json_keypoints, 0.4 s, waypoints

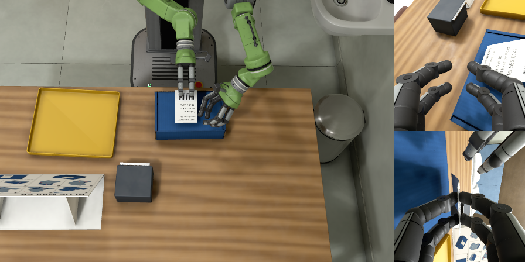R 572 45 970, 93 2 -38, 38 1 93, 0, tips 18 -6 146, 18 6 146, -18 6 146, -18 -5 146. L 670 116 978, 44 -61 -66, -89 -39 -22, 20, tips 18 18 147, 18 -18 147, -18 -19 146, -18 18 147. Base. Camera 1328 12 2399, -40 4 -92, 2 100 4
{"right": {"points": [460.5, 43.2, 1015.1, 567.9, 45.3, 960.7, 575.5, 45.5, 979.3], "thumb": [18.4, -6.3, 145.6], "index": [18.4, 5.9, 146.0], "middle": [-18.4, 6.4, 145.9], "ring": [-18.4, -5.3, 146.4]}, "left": {"points": [617.7, 189.1, 1057.9, 652.1, 108.0, 974.0, 687.8, 123.8, 982.9], "thumb": [18.0, 18.0, 146.7], "index": [18.4, -18.0, 146.6], "middle": [-18.4, -18.6, 146.4], "ring": [-18.4, 18.0, 146.9]}, "base": [0.0, 0.0, 0.000]}

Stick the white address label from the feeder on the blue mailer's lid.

{"right": {"points": [461.1, 39.5, 1002.2, 566.9, 41.6, 944.8, 575.1, 41.8, 963.5], "thumb": [18.4, 0.0, 143.1], "index": [18.4, -3.0, 141.9], "middle": [-18.4, -3.0, 141.8], "ring": [-18.4, 7.2, 140.5]}, "left": {"points": [617.1, 187.5, 1057.3, 651.4, 106.5, 973.2, 687.4, 122.4, 982.3], "thumb": [18.1, 18.3, 147.1], "index": [18.4, -18.2, 146.7], "middle": [-18.4, -18.5, 147.1], "ring": [-18.4, 18.3, 147.0]}, "base": [-0.1, 0.0, 0.000]}
